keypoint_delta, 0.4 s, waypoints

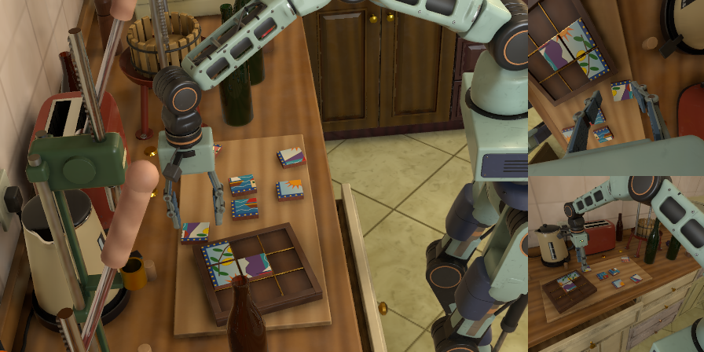R -200 1016 1171, 0 100 0, -100 0 -5, 67. Base. Camera 1100, -4 62 78, 100 7 0

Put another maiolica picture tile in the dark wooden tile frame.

R487517520501500494501501507 B500500500
